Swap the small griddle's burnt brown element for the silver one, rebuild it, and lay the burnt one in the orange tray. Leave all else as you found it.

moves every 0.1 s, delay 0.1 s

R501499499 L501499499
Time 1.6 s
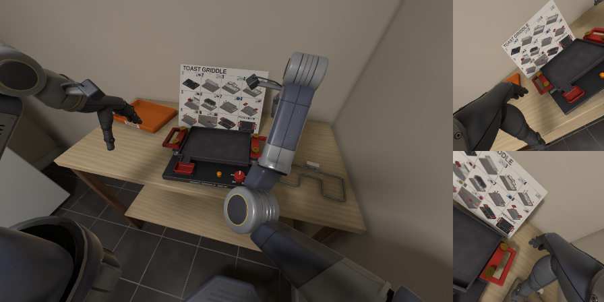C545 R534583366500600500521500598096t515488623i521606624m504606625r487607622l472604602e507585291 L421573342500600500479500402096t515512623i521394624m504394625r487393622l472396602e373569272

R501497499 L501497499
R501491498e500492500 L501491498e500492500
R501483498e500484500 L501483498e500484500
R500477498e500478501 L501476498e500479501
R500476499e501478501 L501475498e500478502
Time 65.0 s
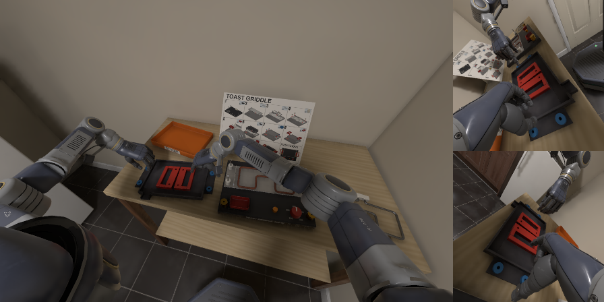C545 R470640357501600507402500518072t515488623i515606624m506544574r490540568l479539561e555590302 L403640364501600507400501501021t515471624i521435626m504435626r488434622l472433609e382580289

R503479499t500516500i500483500r500500499e503488504
R510470498500504501500t500514499i500485497e513487503
R521469498500512501500t500509494i500488488
R532475499500521501500t500510488i501488484
R541486499500528502500t500511485i501489487
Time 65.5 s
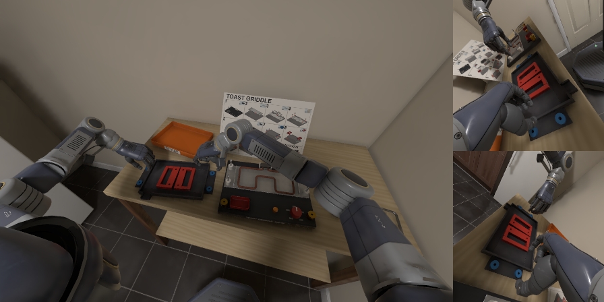C545 R479627357501600507406499535039t516508619i515581614m506543574r490540566l479539559e566585302 L403640364501600507400501501021t515471624i521435626m504435626r488434622l472433609e382580289

R546494499499532502500t501511487i502490493
R548498498499533502500t501512493i501491498
R548499498499533502500t501510497i501495499e531502484
R548499499499533502500t501510499i500495500e527502484
R549499499499533501500t501504500i500499500e522505484
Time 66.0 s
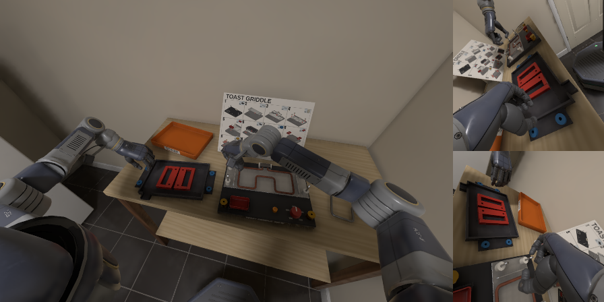C545 R504626358501600505444496583016t517525606i517569607m506543574r490540566l479539559e585587293 L403640364501600507400501501021t515471624i521435626m504435626r488434622l472433609e382580289

R550500499499533501500t499497499i500497499m500500499r500500499e519507484
R549501499500533502500t500497500i501497500m500500499r499500500e515506486
R547503499500533502500t500501500i500497500m500501500r499500500
R541510499499529501500i500498501m500500501
R534521499499523501500t501504500
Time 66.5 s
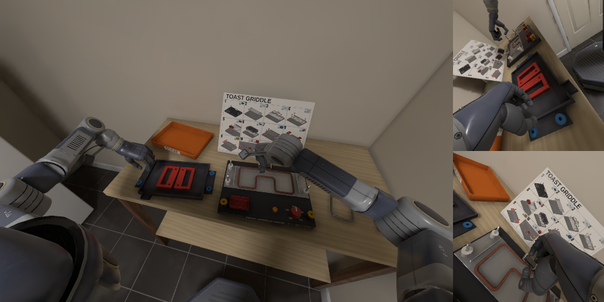C545 R529627358500600504501496600013t517526606i517565608m506544574r489540566l479539559e593592284 L403640364501600507400501501021t515471624i521435626m504435626r488434622l472433609e382580289

R524527499499515500500t500503499i501495499m500500499r501500499
R512526499500507500500t500502500i500499500m500500499r501500500e500510493
R505519499t500502499i501497498r500500499
R502510499t500500501i499502501m500500501r500500501
R501504499
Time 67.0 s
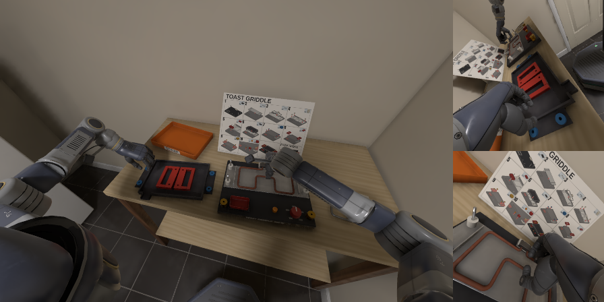C545 R536639358500600504516496599008t517530606i518563607m506544573r490540566l479539559e594597280 L403640364501600507400501501021t515471624i521435626m504435626r488434622l472433609e382580289

Ri499502501
Ri500501500
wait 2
R500508498
R500517498
R501521498
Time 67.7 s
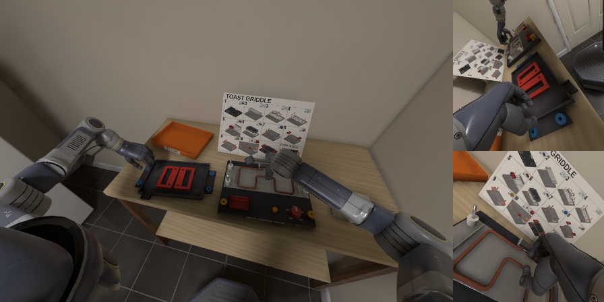C545 R536641358501600504515496599010t517529607i518565608m506544574r490540566l479539559e594598280 L403640364501600507400501501021t515471624i521435626m504435626r488434622l472433609e382580289

R501519499
R501515498
R501510498500500500500
R501505499e500499501
R500501499
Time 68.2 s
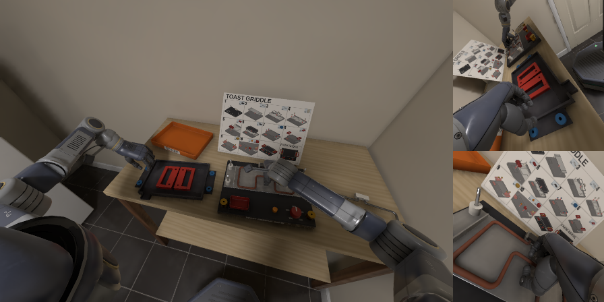C545 R536650358501600504515496599010t517529607i518565608m506544574r490540566l479539559e592603277 L403640364501600507400501501021t515471624i521435626m504435626r488434622l472433609e382580289

hold
hold
Rt500505500i500495500
hold
Ri500495500
R501500499i501495500
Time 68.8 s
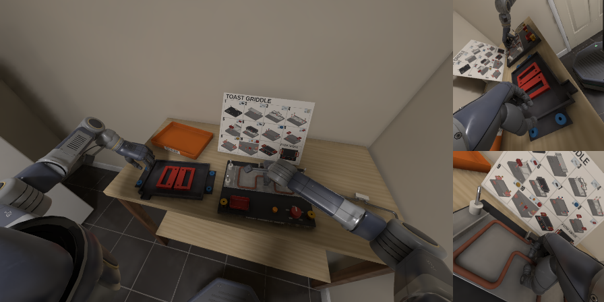C545 R536650358501600503515497599005t517533606i518562608m506544574r490540566l479539559e592602278 L403640364501600507400501501021t515471624i521435626m504435626r488434622l472433609e382580289

Ri500495500
Rt500501500i500497500
Rt500502500i500501500
Rt500503500
Rt500503500
Rt500503500
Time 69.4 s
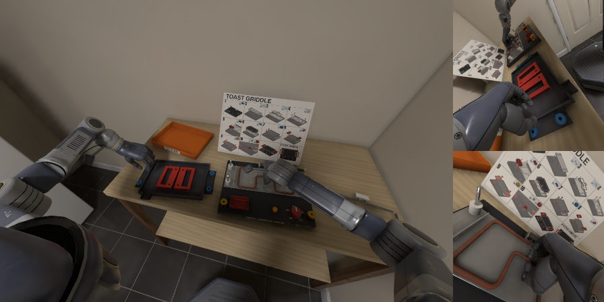C545 R536650358501600503515496599000t517537606i518559608m506544574r490540566l479539559e592602278 L403640364501600507400501501021t515471624i521435626m504435626r488434622l472433609e382580289

Rt500503500
Rt500503500
Rt500503500
Rt501502498i501496498m500500499r500500499
Rt502510493i502488493m500500497r500500497l500500498
Rt503517487i504481487
R500497499t503519486i504480487m500500497r500500497l501500497
R500492498t503520486m500500497r500500497
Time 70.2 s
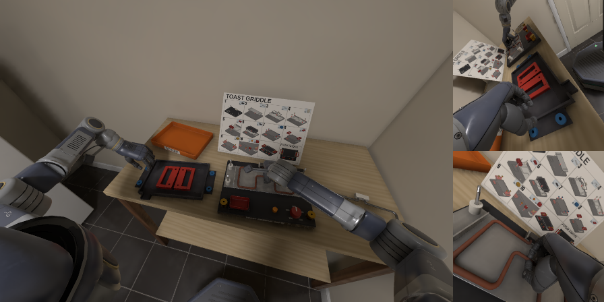C545 R536651358501600503515496599000t518540606i518558607m506544572r490540564l478539557e592602277 L403640364501600507400501501021t515471624i521435626m504435626r488434622l472433609e382580289

R500488498i504480487m500500497r500500497l501501498
R500485498i504480486m500500497r500500497l501501498
R502489498m500500497r500500497l500500498
R501490500m500500497l500500498 L501499499
R501491500m500500497r500501497l500500498
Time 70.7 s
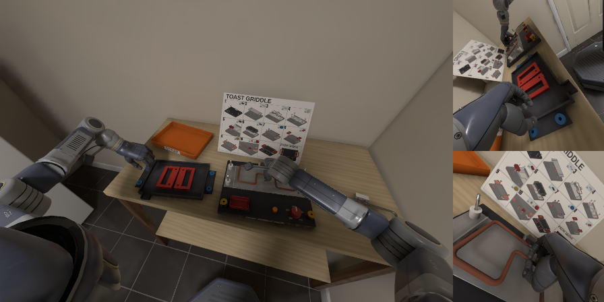C545 R536646357501600504515496599000t518542605i519557608m506544568r490540560l479540554e593601278 L403640364501600507400501501021t515471624i521435626m504435626r488434622l472433609e382580289

hold
R501497499m500501497l500501498
hold
Rr499501499
hold
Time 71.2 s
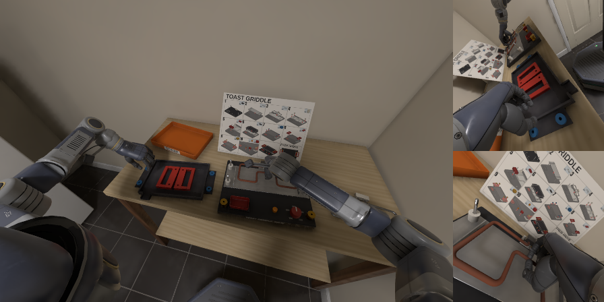C545 R536644358501600503515497599000t518542605i519557608m506545563r490541557l478541551e593600279 L403640364501600507400501501021t515471624i521435626m504435626r488434622l472433609e382580289

hold
Rt503518487i504480485r500502499l500501500
R500497498
R500485498
R502470499e504485508
R510460499e509479506
R520458498500501500500e513480500
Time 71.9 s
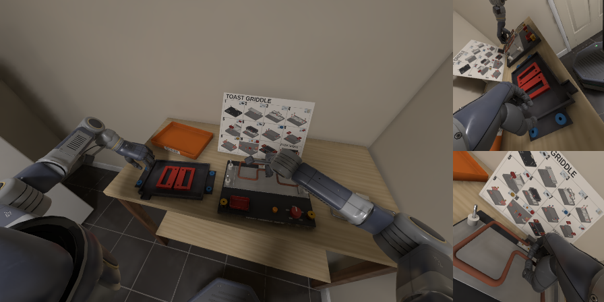C545 R537635358501600504515496599000t518541605i519557608m506545563r490543556l478542551e595595281 L403640364501600507400501501021t515471624i521435626m504435626r488434622l472433609e382580289

R536471497e519488488
R550488497500502500500e523496477
R557497498e522500472
R557499498500502500500e519500472
R556500498500502500500e517499473
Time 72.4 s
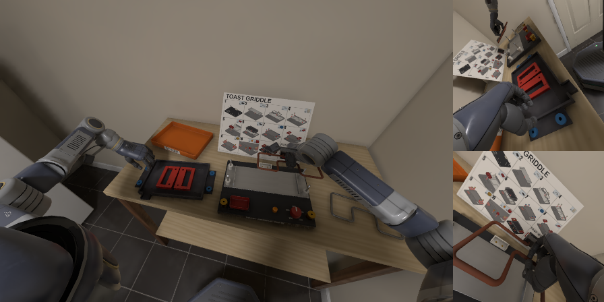C545 R557625357501600504518496598000t518541605i519557608m506545563r490543556l478542551e604592272 L403640364501600507400501501021t515471624i521435626m504435626r488434622l472433609e381580289

R555499498500502500500e514498475
R556499498500503500500e512498477
R556499498e510497480
R556499501500502500500e508496485
R555498506501503500500e505494493
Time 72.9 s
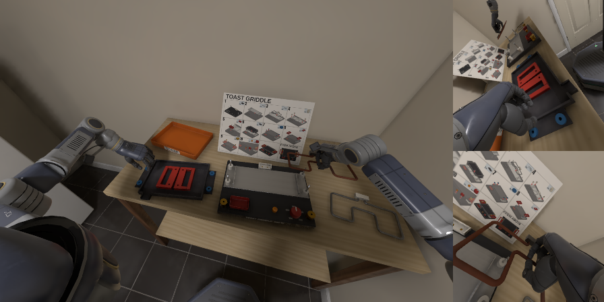C545 R591626357501600503522497598000t518541605i519557608m506545563r490543556l478542551e613590257 L403640364501600507400501501021t515471624i521435626m504435626r488434622l472433609e381580289

R552499514e502492504
R549500521500502500500e499489515
R544505528500503499500
R538513530
R526529522501501500500
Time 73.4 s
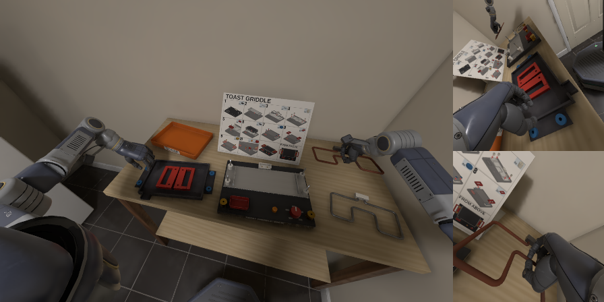C545 R618627369501600503526497596000t518541605i519557608m506545563r490543556l478542551e611586265 L403640364501600507400501501021t515471624i521435626m504435626r488434622l472433609e381580289

R515544512501501500500t502518488
R505551504e487517510
R500547500
R498536499
R498525499
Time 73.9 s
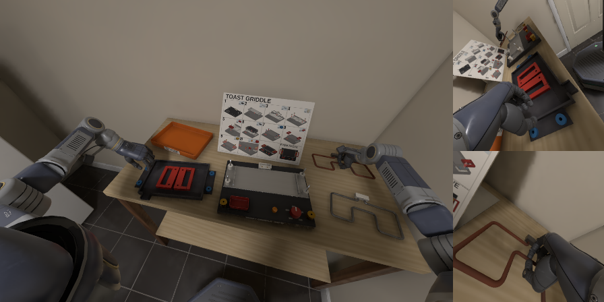C545 R624651374501600503527497596000t518542605i519557608m506545563r490543556l478542551e604594270 L403640364501600507400501501021t515471624i521435626m504435626r488434622l472433609e381580289

R499519499
R499516499
R499509499
R500503498
hold
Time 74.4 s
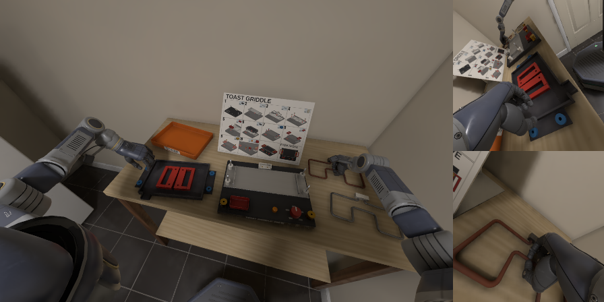C545 R624659374501600504527496596000t518541606i519557608m506545563r490543556l478542551e602597271 L403640364501600507400501501021t515471624i521435626m504435626r488434622l472433609e382580289

hold
R501502498t501510494i502489493
Rt500501500i500499500
Rt500498500i500501500
Rt499497500i499503500
Rt500496500i499504500
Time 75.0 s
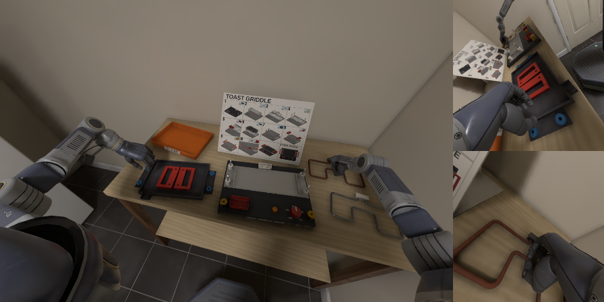C545 R624659374501600504527496596000t518540606i520558608m506545563r490543556l478542551e602597271 L403640364501600507400501501021t515471624i521435626m504435626r488434622l472433609e382580289

Rt500491502i499508501m500499503r500499502l500499501
Rt500488503i498509501m500499506r500500504l500500503
Rt500488503i498508501r500499504l500499503
Rt500489501i498505500m500500506r500498506l501498506
Rt499491501m500500506r500498505
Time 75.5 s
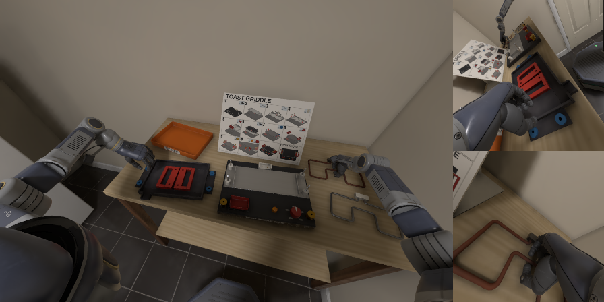C545 R624659374501600504527496596011t518530606i517568608m506544568r490542560l478541554e602596271 L403640364501600507400501501021t515471624i521435626m504435626r488434622l472433609e382580289

R499498498t500499500i500499499r500499505l501499505
R499489498t500509498i501491497m500500501r500500501l500500501
R500477498t502519493i503484493m500500497r500500498l500501498
R501466498t502523490i504480490l501500497e510486498
R500457497t500494503i499504503m500500502r500500502l500500501e512482497
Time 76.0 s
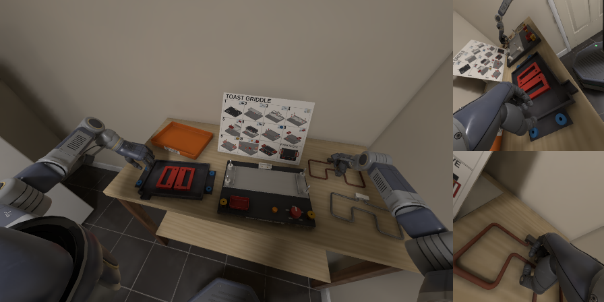C545 R624654374501600504527496596003t518534604i518561605m506544572r490541564l478540558e604595270 L403640364501600507400501501021t515471624i521435626m504435626r488434622l472433609e381580289

R500450494t499488505m500500502r500500502l500500502e513480495
R501451485m500500502l500500502
R503457472500501500500m500500502r500500501l500500501
R505470459500503500500
R506483449500504501500e515502457
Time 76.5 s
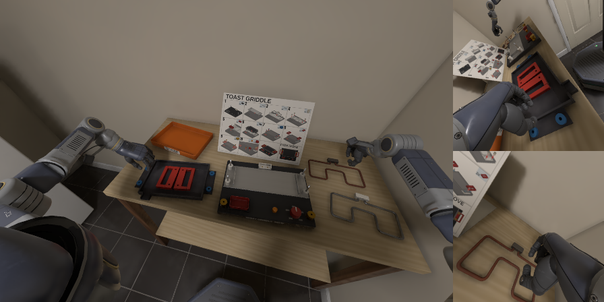C545 R624630367502600504528496596009t518530606i518564607m507543573r490541565l478539559e612587262 L403640364501600507400501501021t515471624i521435626m504435626r488434622l472433609e381580289

R506494445499504501500
R506499444499503501500
R506506445499503501500
R506514447500504500500e494517453
R505527456500504500500
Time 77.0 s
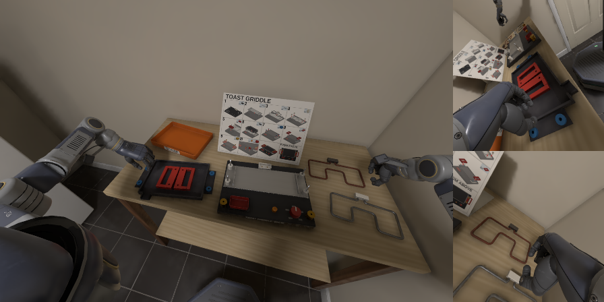C545 R628626339501600504535496594010t518529606i518565608m507543575r490540566l478539559e616593236 L403640364501600507400501501021t515471624i521435626m504435626r488434622l472433609e381580289

R503540468
R501542482
R501534493
R500522498e495506499
R500511499
